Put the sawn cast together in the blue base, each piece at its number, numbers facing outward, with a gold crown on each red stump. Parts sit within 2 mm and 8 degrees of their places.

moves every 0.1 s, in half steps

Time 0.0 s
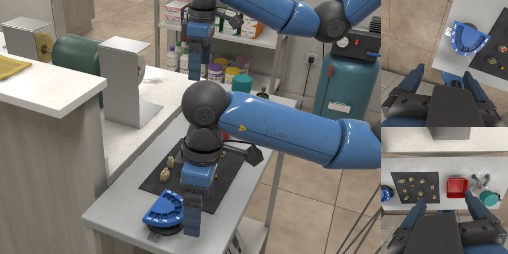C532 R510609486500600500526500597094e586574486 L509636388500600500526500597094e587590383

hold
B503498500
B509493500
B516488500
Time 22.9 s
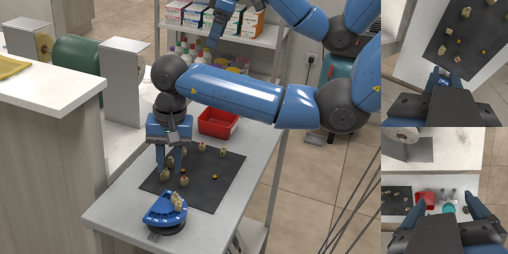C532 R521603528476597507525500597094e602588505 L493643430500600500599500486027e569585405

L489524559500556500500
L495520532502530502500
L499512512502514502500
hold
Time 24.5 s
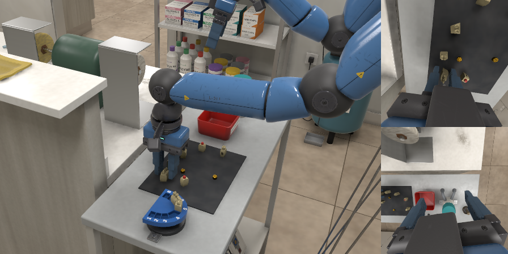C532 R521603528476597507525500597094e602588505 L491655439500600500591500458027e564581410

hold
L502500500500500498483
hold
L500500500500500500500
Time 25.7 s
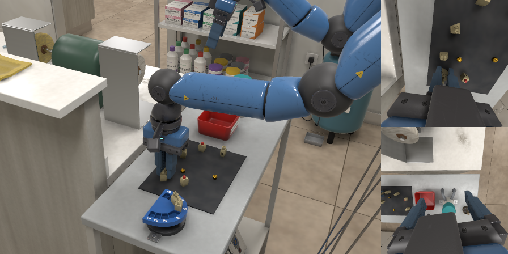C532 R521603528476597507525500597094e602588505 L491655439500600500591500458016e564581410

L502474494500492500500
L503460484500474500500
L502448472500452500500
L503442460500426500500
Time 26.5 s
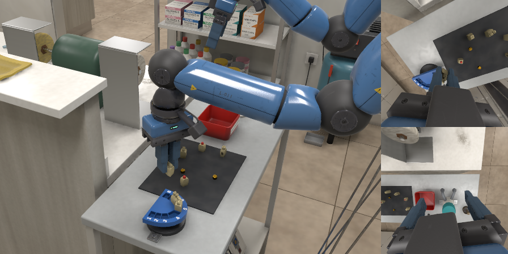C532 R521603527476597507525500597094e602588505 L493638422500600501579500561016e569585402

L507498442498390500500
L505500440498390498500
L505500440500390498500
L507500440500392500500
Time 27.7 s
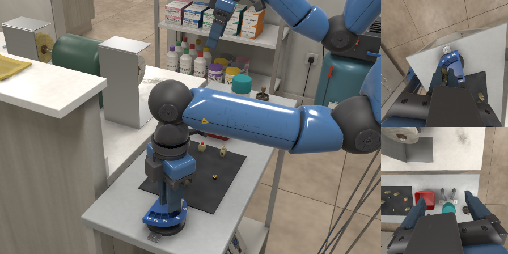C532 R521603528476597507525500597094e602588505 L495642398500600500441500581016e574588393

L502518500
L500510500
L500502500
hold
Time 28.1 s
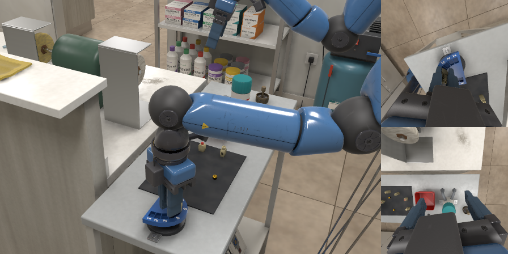C532 R521603527476597507525500597094e602588505 L495644398500600500441500581016e575588393

hold
L502500500
L502502500
L500504500
L500506500
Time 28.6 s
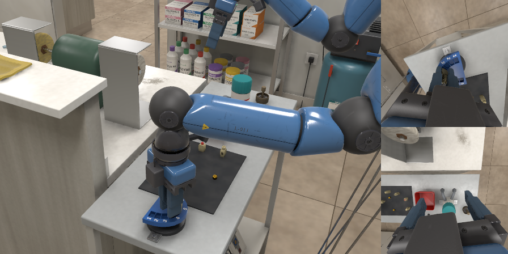C532 R521603527476597507525500597094e602588505 L495645398500600500441500581016e575589393

L500506500
L502508500
L502508500
L502508500
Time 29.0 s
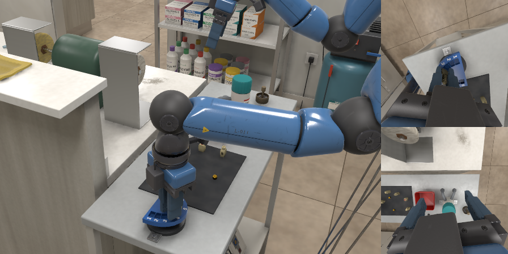C532 R521603528476597507525500597094e602588505 L495647398500600500441500581016e575589393

L500506500
L500504500
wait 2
L500500500500500500510
L500500500500500500505
hold
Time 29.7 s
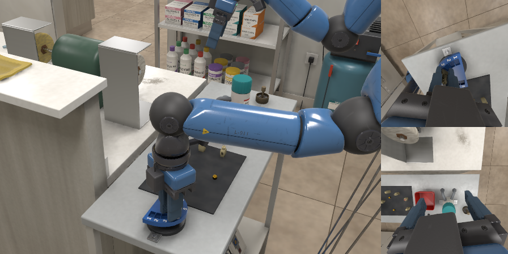C532 R521603528476597507525500597094e602588505 L495648398500600500441500581016e575589393

hold
hold
hold
L500494500
L502484500
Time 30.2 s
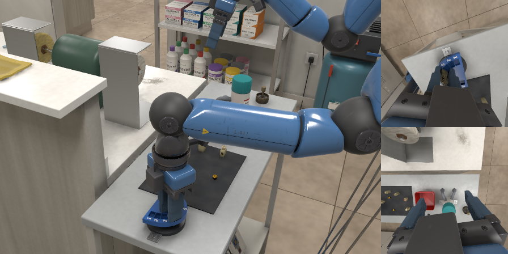C532 R521603528476597507525500597094e602588505 L495647398500600500441500581021e575589393

L500474500
L500468500
L500472502
L502484504500498500500
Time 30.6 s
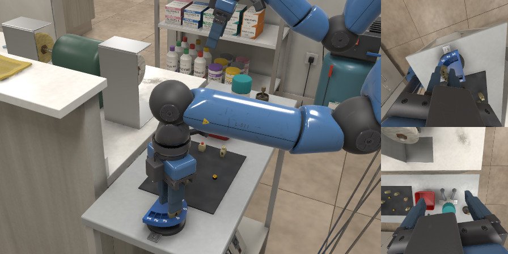C532 R521603528476597507525500597094e602588505 L495641399500600500441500581021e575589393

L503494514500494500500
L503498534500486500500
L505500559500478500506
L507500581500470500500
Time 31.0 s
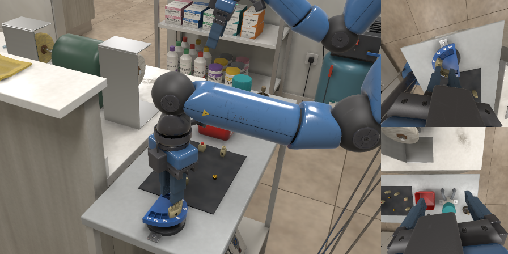C532 R521603527476597507525500597094e602588505 L496641406500600500433500574021e575589396

L510500595500464500500
L509500601500460500500
L509504603502460500500
L509508603502460500500
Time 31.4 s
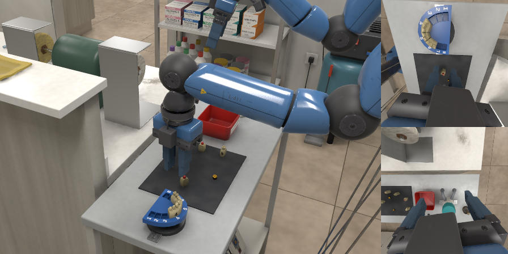C532 R521603528476597507525500597094e602588505 L498641425500600499417500555027e574587403

L510514601500460500500
L509518601500460500500
L510518593502464500500
L510518577502470500500
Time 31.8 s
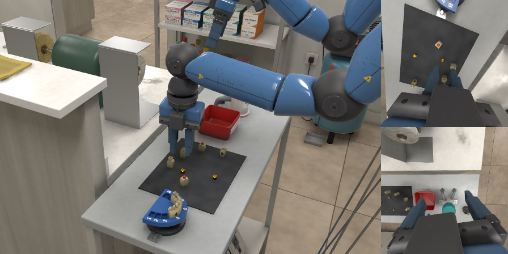C532 R521603528476597507525500597094e602588505 L500645450500600500403500525027e570584412

L505516555502478500500
L501510530502488500500
L501506512500494500500
hold
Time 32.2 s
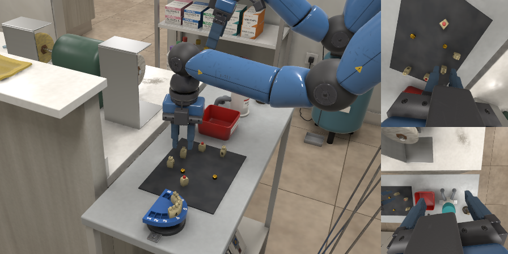C532 R521603528476597507525500597094e602588505 L501648458501600500401501514027e568581417

hold
hold
L502500500
hold
hold
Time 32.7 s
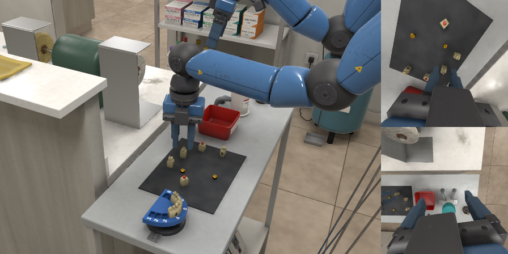C532 R521603528476597507525500597094e602588505 L501648458500600500401500514027e568581417

L500502500
L500508498
L500516498
L502520500
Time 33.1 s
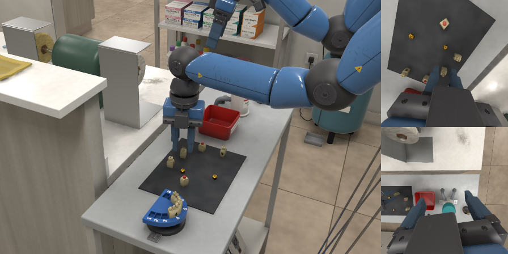C532 R521603527476597507525500597094e602588505 L501650458501600500401501514027e568581417

L500522500
L500522500
L500518500502500502500
L502512500
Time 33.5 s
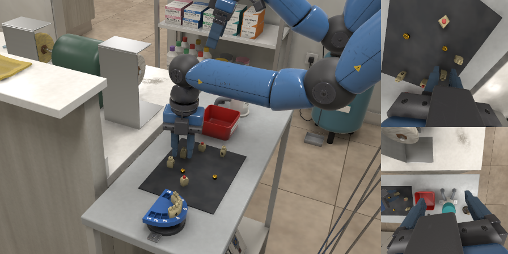C532 R521603528476597507525500597094e602588505 L501655458500600500401500514027e568581417

L502506500500500500500
L500500500
hold
L500500500500500500481
hold
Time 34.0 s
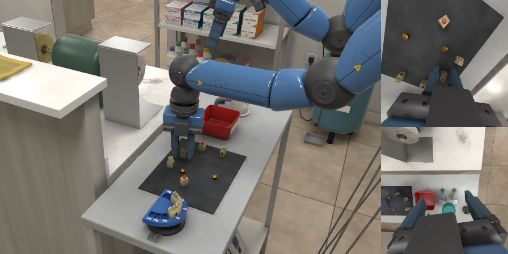C532 R521603528476597507525500597094e602588505 L501655458500600500401500514027e568581417

hold
hold
hold
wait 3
L500486498
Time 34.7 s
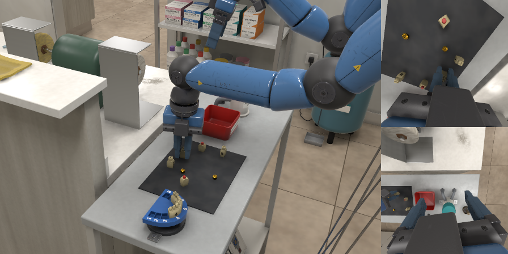C532 R521603528476597507525500597094e602588505 L501655458500600500401500514014e568581417

L501472494500504500500
L498460482500512500500
L495448463500522500500
L489444437500540500500
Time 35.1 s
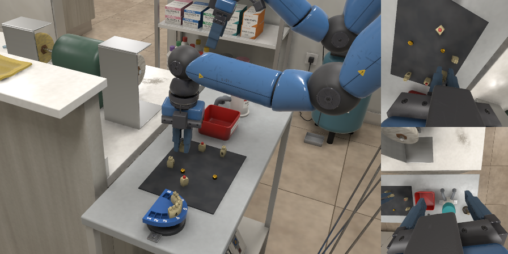C532 R521603528476597507525500597094e602588505 L500647454500600500403499523014e570583414

L485448412500556500500
L483462398498566500500
L481478392498570500500
L481492390498570500500
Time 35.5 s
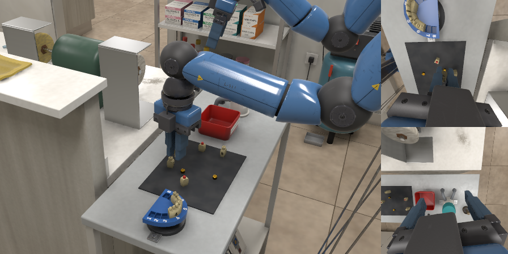C532 R521603527476597507525500597094e602588505 L497638433500600501424499565014e572586405

L479498392498570500500
L481500392498572500500
L483500394500570500500
L484500408500560500500
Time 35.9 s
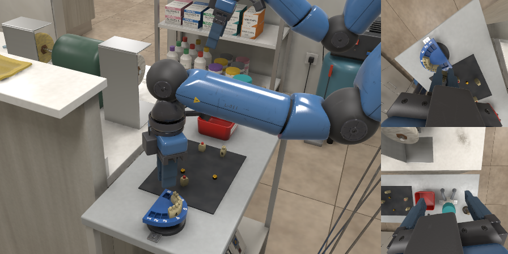C532 R521603528476597507525500597094e602588505 L492638409500600501468499595014e571587397

L486500429498548500500
L492504455498532500500
L496508478498516500500
L499516494
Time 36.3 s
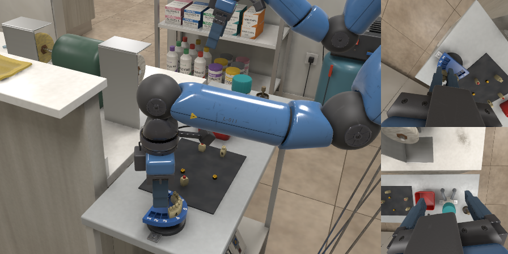C532 R521603527476597507525500597094e602588505 L490639398500600500493500600014e570586393

L500524500
L500524500
L500518500
L500510500
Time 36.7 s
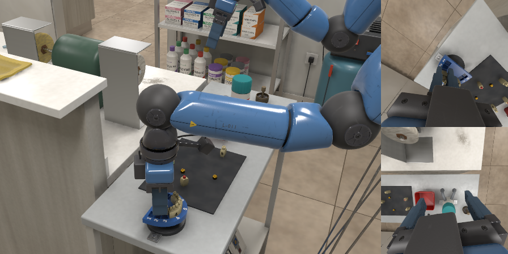C532 R521603528476597507525500597094e602588505 L490644398500600500493500600014e570586393

hold
hold
hold
L502500500
L504502500
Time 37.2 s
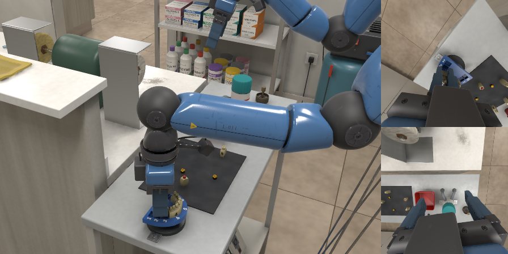C532 R521603528476597507525500597094e602588505 L490645398500600500493500600014e570586393

L502504500
L502506500
L502506500
L502508500
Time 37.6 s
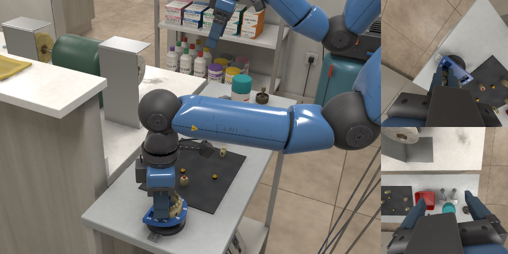C532 R521603527476597507525500597094e602588505 L490646398500600500493500600014e570587393

L500508500
L500506500
L500506500
hold
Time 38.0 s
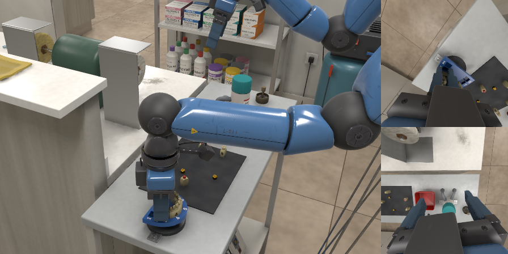C532 R521603528476597507525500597094e602588505 L490648398500600500493500600014e570586393

L500502500
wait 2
L500502500500500500510
L500502500500500500507
hold
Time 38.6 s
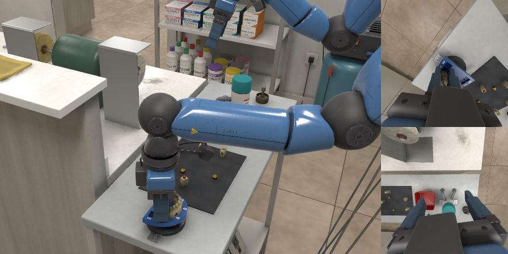C532 R522603528476597507525500597094e602588505 L490648398500600500493500600025e570586393

hold
L502494500
L502482498
L500474500
